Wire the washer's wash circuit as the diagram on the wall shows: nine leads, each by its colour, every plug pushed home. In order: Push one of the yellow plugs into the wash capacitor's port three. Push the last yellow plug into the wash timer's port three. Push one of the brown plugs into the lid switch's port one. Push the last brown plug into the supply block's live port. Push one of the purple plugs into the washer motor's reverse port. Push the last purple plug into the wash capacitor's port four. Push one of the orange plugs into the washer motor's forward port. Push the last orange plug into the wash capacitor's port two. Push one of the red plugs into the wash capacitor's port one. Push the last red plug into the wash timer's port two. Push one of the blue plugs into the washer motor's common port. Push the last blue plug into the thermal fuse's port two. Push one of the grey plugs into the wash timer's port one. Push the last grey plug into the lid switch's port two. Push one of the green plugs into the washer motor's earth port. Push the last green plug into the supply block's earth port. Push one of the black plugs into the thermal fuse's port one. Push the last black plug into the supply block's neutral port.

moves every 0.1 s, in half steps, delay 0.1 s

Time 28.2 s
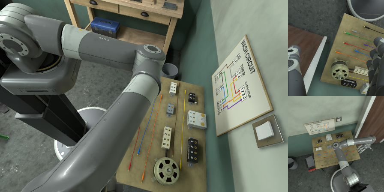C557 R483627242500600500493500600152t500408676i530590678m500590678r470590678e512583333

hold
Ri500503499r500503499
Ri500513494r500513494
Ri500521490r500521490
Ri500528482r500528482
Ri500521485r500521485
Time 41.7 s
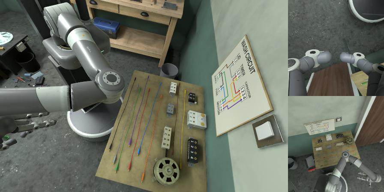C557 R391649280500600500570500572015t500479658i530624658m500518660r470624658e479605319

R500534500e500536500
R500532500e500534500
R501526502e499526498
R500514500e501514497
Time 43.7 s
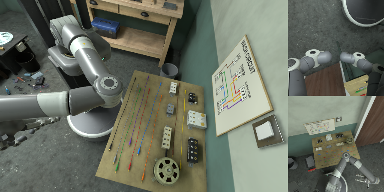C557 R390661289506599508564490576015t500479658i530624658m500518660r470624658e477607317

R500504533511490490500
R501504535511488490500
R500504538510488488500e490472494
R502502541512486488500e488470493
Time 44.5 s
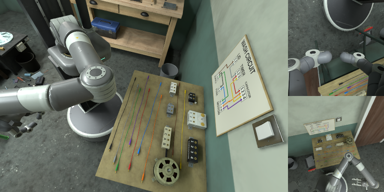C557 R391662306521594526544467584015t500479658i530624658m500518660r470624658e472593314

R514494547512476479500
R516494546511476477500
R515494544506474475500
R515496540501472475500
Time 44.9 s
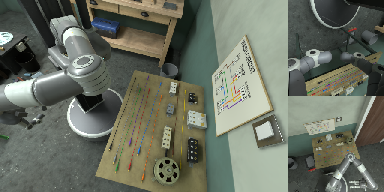C557 R395661317531587537521455587015t500479658i530624658m500518660r470624658e468582313

R513500531497472475500e472448502
R512506521490472476500e469444504
R512512510484472477500e468442507
R513520498477474480500e467442509
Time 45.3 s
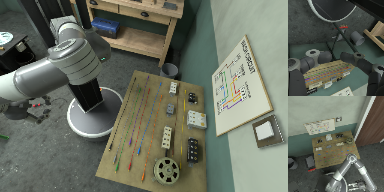C557 R398661323539583541492459591015t500479658i530624658m500518660r470624658e462570314

R514524487470474484500e469442513
R514526478466476485500e468442516
R515524471463478489500e465442519
R515522466463480492500e467440523
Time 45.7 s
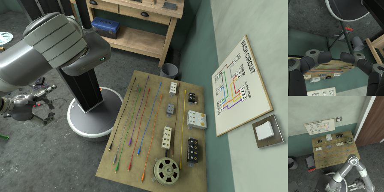C557 R401667319544585529470483594015t500479658i530624658m500518660r470624658e454557316

R517518463462480494500e467440527
R517514458461482497500e467442532
R519510453460484500500e466442534
R525504450461484501500e466442539
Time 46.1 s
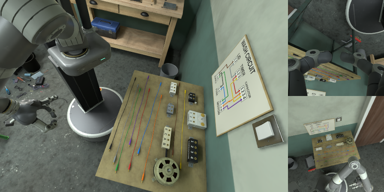C557 R405671310545589510455513588015t500479658i530624658m500518660r470624658e445544322

R538500446462482500500e466444541
R561498442468480498500e471452541
R585494446472478493500e477462536
R603490452477476489500e484470530
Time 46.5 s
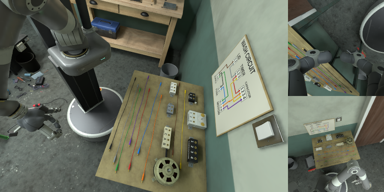C557 R416671297546588493443536574015t500479658i530624658m500518660r470624658e438533330

R611484459480474487500e487476524
R615478462480474487500e489478523
R619470467480476487500e488478526
R618466474480476487500e488480526
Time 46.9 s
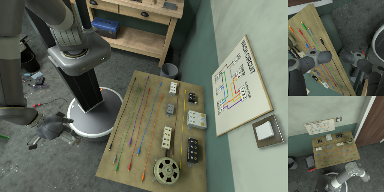C557 R445666287557582490433553552015t500479658i530624658m500518660r470624658e434526337

R616468482480474490500e493482521
R615480493480472496500e498486519
R610494507480470501500e503490514
R604504516478470506500e505494511
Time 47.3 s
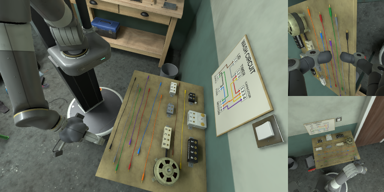C557 R468662285562578491427561531015t500479658i530624658m500518660r470624658e434523341

R597510526478470510500e510494511
R594512532479470512500e512496510
R591510536479470512500e512498507
R587506538478470510500e512498510
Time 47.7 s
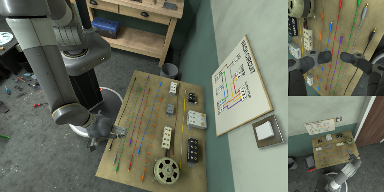C557 R492664292556582492418557499015t500479658i530624658m500518660r470624658e436522344

R583502542478472510500e512498510
R579498544478472510500e510496511
R575494546479472508500e509496509
R572490547479474508500e510496511
